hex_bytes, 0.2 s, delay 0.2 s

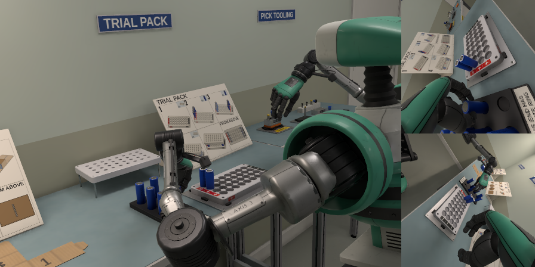R 268 324 1320, -24 94 25, -72 0 -69, 33, tips 15 23 124, 24 71 125, 6 71 125, -10 40 67, -21 39 60. L -97 461 1033, -30 94 14, -41 0 -91, 19, tips 15 -31 123, 24 -65 125, 6 -65 124, -10 -40 63, -21 -39 57. Base. Camera 529, -2 27 96, 100 6 0

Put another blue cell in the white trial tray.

7F89258076BC8E0960A4480080080080080080080080080080080080080080080076F7EF63F81A8287CBF548008008008008008008008008008018007E87FD7FF7F4800800800
